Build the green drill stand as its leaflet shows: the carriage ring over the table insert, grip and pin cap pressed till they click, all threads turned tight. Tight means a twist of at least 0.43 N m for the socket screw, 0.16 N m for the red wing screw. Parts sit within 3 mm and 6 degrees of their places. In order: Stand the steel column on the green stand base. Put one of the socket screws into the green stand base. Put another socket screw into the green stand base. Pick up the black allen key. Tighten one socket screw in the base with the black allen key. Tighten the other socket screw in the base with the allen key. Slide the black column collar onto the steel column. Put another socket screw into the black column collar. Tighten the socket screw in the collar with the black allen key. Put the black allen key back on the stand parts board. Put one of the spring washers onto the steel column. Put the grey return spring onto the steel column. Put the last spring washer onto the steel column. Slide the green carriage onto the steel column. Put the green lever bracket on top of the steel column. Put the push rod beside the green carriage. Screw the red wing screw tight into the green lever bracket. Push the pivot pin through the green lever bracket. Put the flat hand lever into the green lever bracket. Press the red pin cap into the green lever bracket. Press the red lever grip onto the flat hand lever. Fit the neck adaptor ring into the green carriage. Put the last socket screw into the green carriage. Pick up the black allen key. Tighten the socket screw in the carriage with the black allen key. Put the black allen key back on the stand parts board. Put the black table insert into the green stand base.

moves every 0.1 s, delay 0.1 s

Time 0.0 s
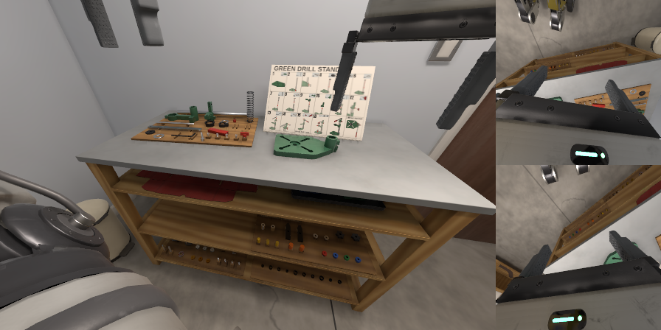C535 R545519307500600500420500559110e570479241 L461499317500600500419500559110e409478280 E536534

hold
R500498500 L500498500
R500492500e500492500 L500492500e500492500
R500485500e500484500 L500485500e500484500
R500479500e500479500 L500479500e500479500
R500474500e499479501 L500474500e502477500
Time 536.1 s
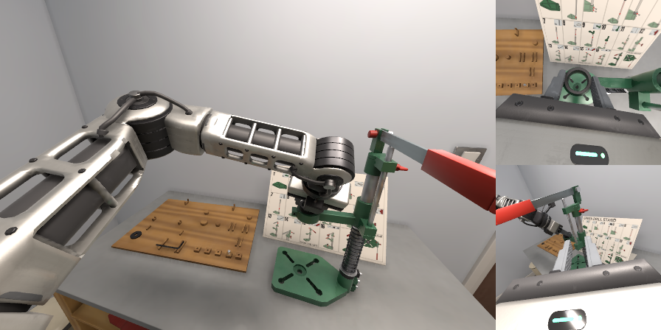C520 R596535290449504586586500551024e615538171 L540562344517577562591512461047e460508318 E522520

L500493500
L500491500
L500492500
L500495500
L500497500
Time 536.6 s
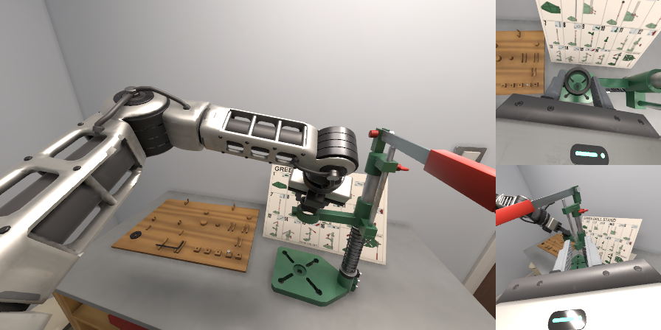C520 R596535290449504586586500551024e615538171 L540559344516577562591512460048e459506317 E522520

hold
hold
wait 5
L500502500498500495500
L499504500496500490500
L499505500497500491500
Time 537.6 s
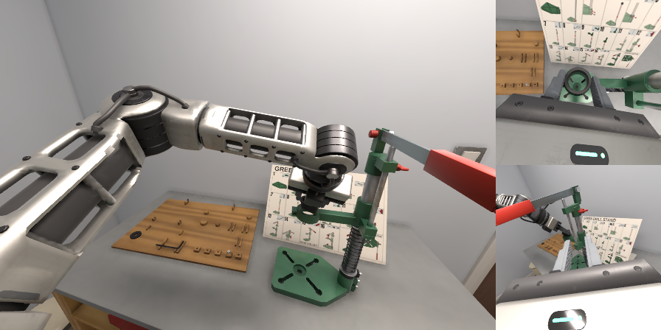C520 R596535290449504586586500551024e615538171 L540559344518577561591509460048e458507318 E522520

L500504500498500496500
L500503500
L499503501
L499502501501500501500
L500502500501500502500
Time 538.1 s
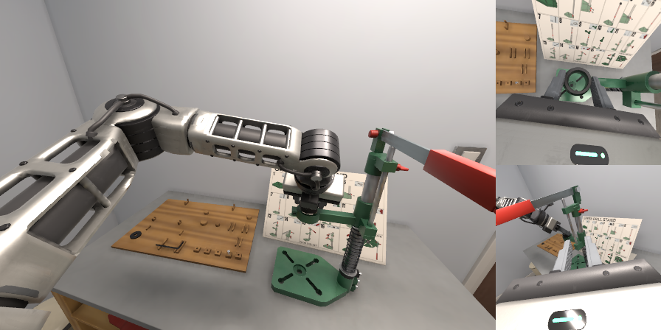C520 R596535290449504586586500551024e615538171 L539561344525578558592501460048e454509319 E522520

L500501499502500504500
L500501500502500506500
L501501500502500506500
L501502500501500505500
L501501500501500503500
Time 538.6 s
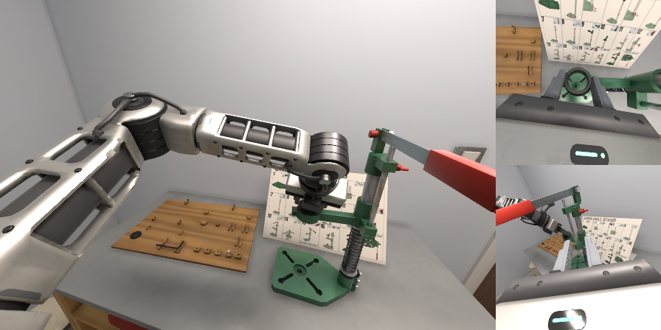C520 R596535290449504586586500551024e615538171 L539562344518577561591510460048e459508318 E522520

hold
L500500500
hold
L500500500500500500510
L500500500500500500507
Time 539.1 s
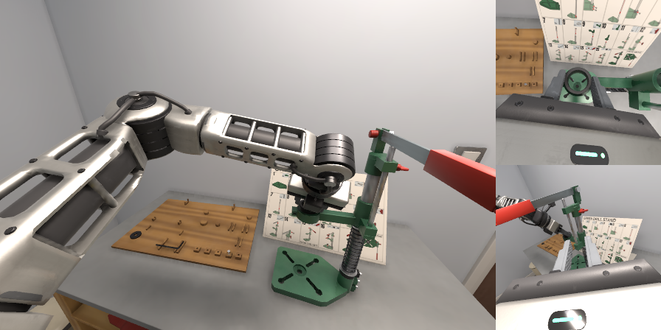C520 R596535290449504586586500551024e615538171 L539562344517577561591512460052e459508318 E522520

hold
hold
hold
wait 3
R482504508501497498518 L498489494500500500466e498491496
R463508517502494495500 L494479488499501500500e493486494
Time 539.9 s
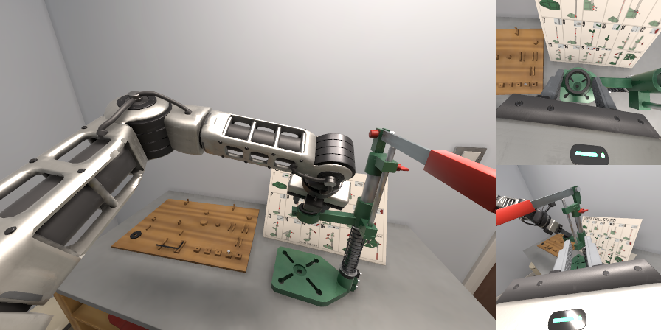C520 R596535290449504586586500551024e615538171 L539562344517577561591512460055e459508318 E522520

R453511520502492494500 L481484488497505500500e474491498
R451513520503492494500 L466496492494510501500
R449516519504493493500 L456504495492514500500
R450518518505494492500 L453508496491516500500
R451520517506495490500 L454510496491517500500
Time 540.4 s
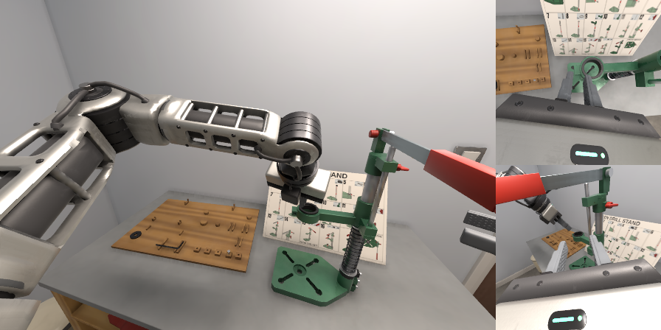C520 R573541300439506579578488561042e622540185 L526557339524582553585509448021e442506318 E522520

R453521516507496489500 L458510497492517499500
R456523514509498487500 L461514500493517497500
R460524513510499485500 L463520503495517495500
R467522512511501485500 L464527508500516492500e448533476
R474521510511503485500 L466532512505513490500
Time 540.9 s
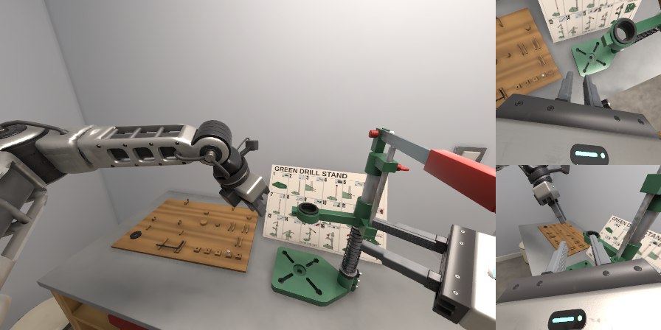C520 R546554309436509576567459561042e625541212 L502565339544585530562496422021e404525310 E522520

R481520509510505485500 L468536515509509489500
R485518509510506485500e495490533 L471539518511506490500
R490516510509507485500e494494530 L476543520509503493500
R496515510509507485500 L481546521505501496500
R506512510509507485500 L483547520
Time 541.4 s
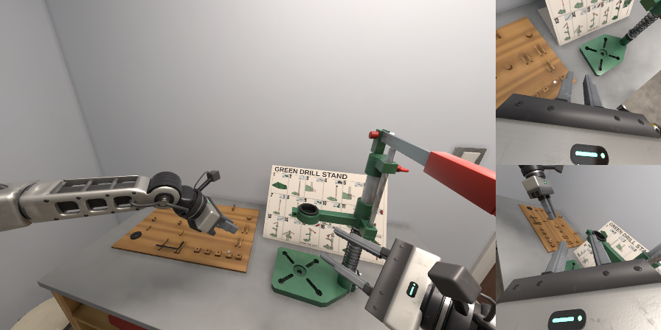C520 R537564314447510584557431544042e623537229 L487587349561571535551499414021e390538297 E522520

R514507510508507485500 L483546519501500500500
R518504511508508485500 L485541516
R519504511508508485500 L488534513
R518503511508508485500 L493521509
R517502511508509485500 L497509504
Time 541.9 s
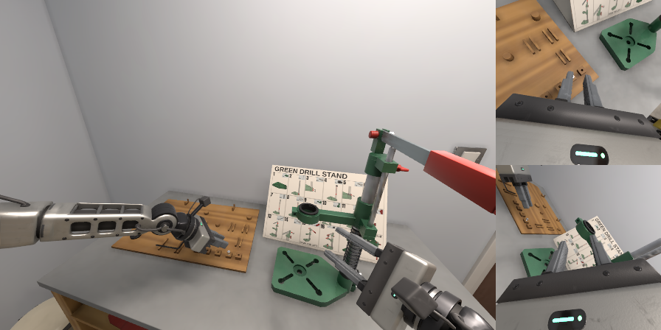C520 R545568319462509592539412525042e622535232 L479608357561571535550500414021e391542299 E522520

R516501511507509485500
R515500512507509486500 L500501500
R513500512507510486500
R512500511506510485500
R509499510506509485500
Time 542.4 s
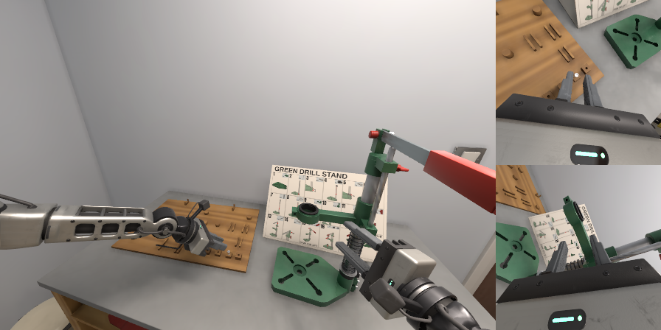C520 R553568325478504598519402509042e620533237 L479610358561571536550500414021e391542300 E522520

R507499509505508487500e491495517
R504500506503506492500
R501499503
R501500501500501499500
hold
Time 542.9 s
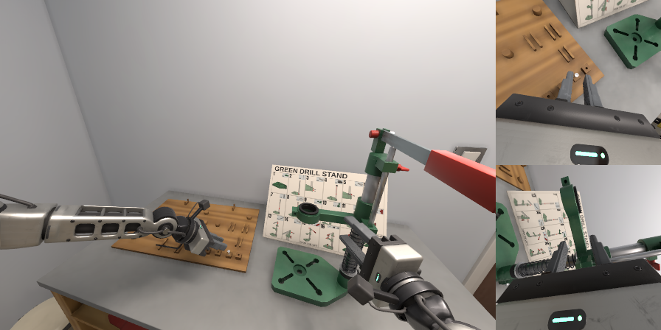C520 R556567329491500600500400500042e616532244 L479610358561571536550500414021e391542299 E522520

hold
hold
R498501511
R497501521501501500500
R497501522
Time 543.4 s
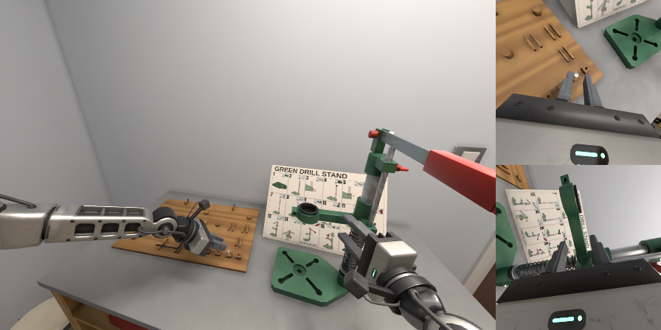C520 R555568334492500600500400500042e614532247 L479610358561571536550500414021e391542300 E522520

R498501518
R499500515
R499499512
R499499507
hold
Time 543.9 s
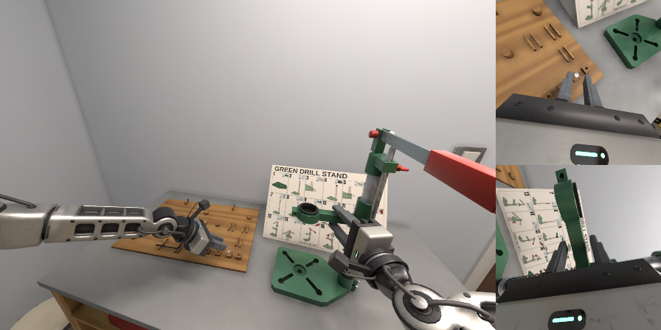C520 R555568341492499600500400499042e612532251 L479610358561571536550500414021e391542299 E522520

hold
hold
R500500500500500500460
R500500500500500500460
R500500500500500500469
hold
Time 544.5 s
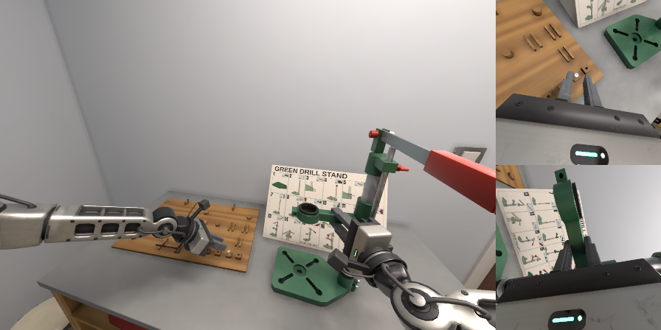C520 R555568341492499600500400499023e612532251 L479610358561571536550500414021e391542300 E522520

R500501500500501500500
R501501501500503500500
R501501502499504500500
R501501502
R500501501500501500500
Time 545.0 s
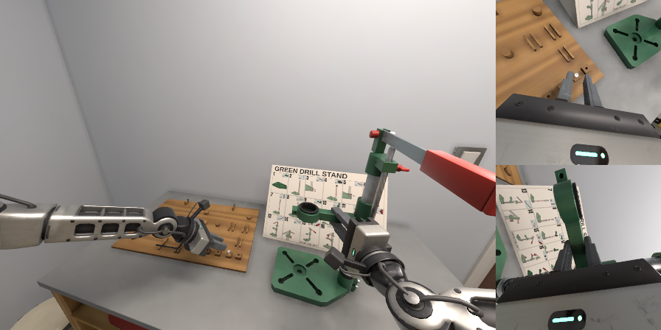C520 R555568342496500600499400500023e611532253 L479610358561571536550500414021e391542300 E522520

hold
hold
hold
L505509503
L510518506e512501514
L510520506e514502515
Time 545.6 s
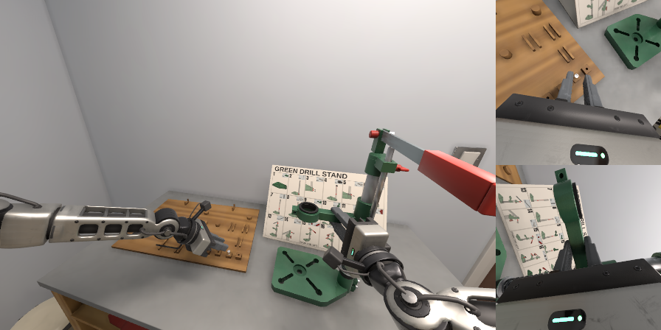C520 R555568342496500600499400500023e610532253 L480612359561571536550500414021e392543301 E522520

L508515506
L506514504
L505511503
L503507502
hold
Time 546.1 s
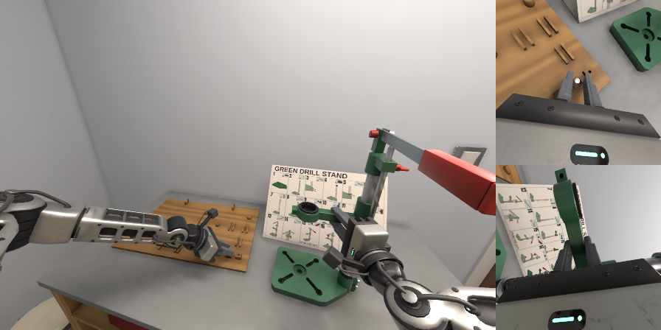C520 R555568342496500600499400500023e610532253 L484620361561571536550500414021e398544307 E522520

hold
hold
L500499500500500500480
hold
L500500500
hold
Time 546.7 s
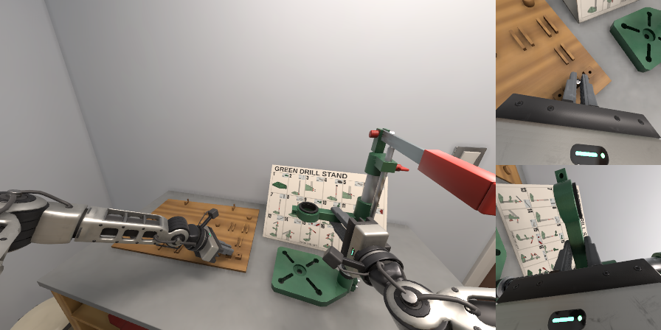C520 R555568342496500600499400500023e610532253 L484620361561571536550500414009e399545307 E522520

L500495500
L500485500
L501478499502503499500
L504477496506509497500
L506477493509513495500
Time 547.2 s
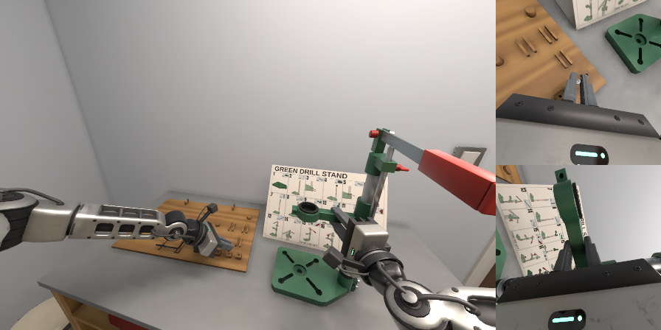C520 R555568342496500600499400500023e610532253 L485613361563569535547501412009e397543305 E522520

L509478490510514494500
L510479487511514494500
L511480486512514493500
L512481485513513493500
L512482486514511493500
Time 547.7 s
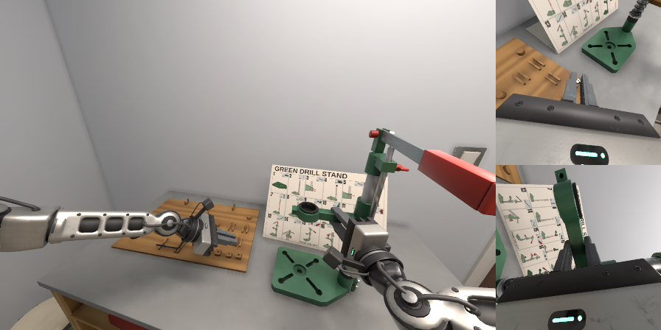C520 R555568342496500600499400500023e610532253 L489601354579554530525516404009e392544300 E522520

L514482487515509493500
L516483488516508493500
L517485489516506493500
L517485490517505493500
L518485491518504493500
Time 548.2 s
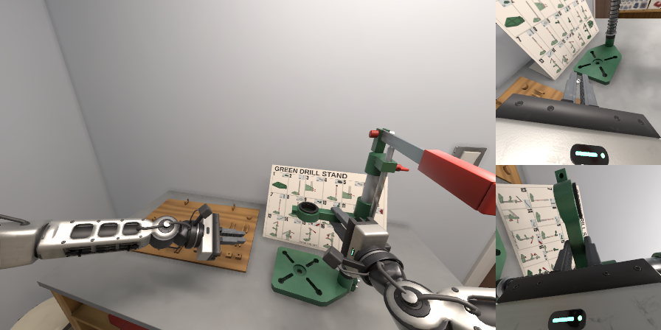C520 R555568342496500600499400500023e610532253 L497592348589535530515540410009e390550296 E522520

L518486492518502494500
L517487493518501494500
L517487493518500494500
L517487493518498495500
L518486494518497495500
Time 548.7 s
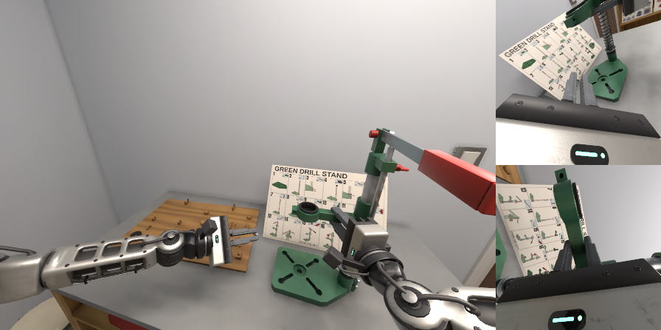C520 R555568342496500600499400500023e610532253 L507585343592514536519566427009e391564293 E522520

L519485494518497495500
L520485494518497496500
L520484493518496496500
L521484492518496496500e520525499
L522483493517495497500e522524501
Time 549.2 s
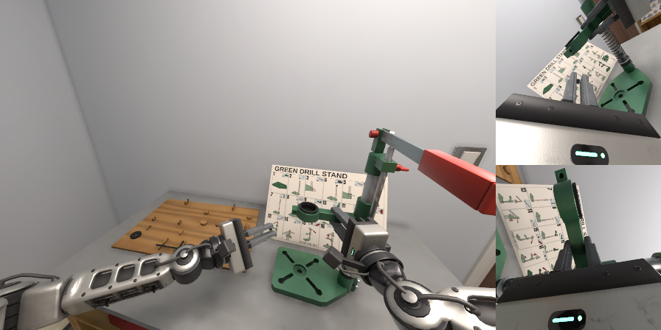C520 R555568342496500600499400500023e610532253 L517577340590492543529584455009e399579291 E522520

L523482494517495497500e525522503
L523483495517495497500e526521503
L521486498516494497500e527521500
L515490500512495498500e522517499
L508494501507498499500
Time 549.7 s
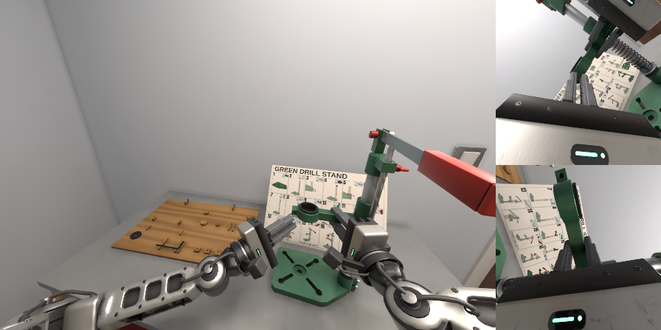C520 R555568342496500600499400500023e610532253 L529568337584473547537592487009e414593292 E522520

L503498501
hold
L500500500500500500500
L500500500
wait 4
L501501502
L502501503
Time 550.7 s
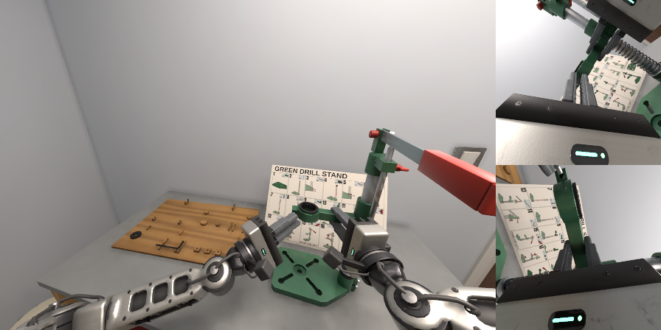C520 R555568342496500600499400500023e610532253 L530567337584471547537592490009e416594292 E522520

L502500504
L502500505
hold
hold
hold
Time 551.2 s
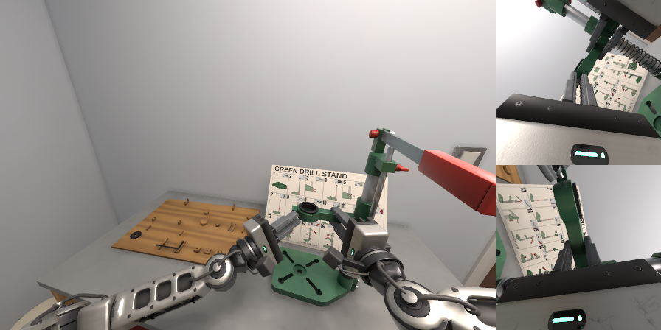C520 R555568342496500600499400500023e610532253 L531567339584471547537592490009e417594292 E522520

L500500502
L501500504
L502500505
L502500505
hold
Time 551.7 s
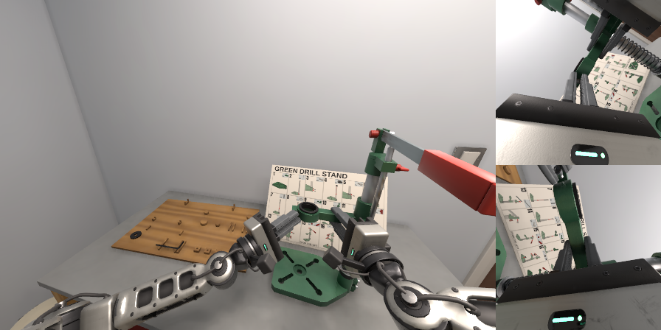C520 R555568342496500600499400499023e610532253 L531567341584471546537592490009e418594293 E522520

hold
hold
R500501500500500501519 L500501501500499500510
L500501501500499500508
hold
hold
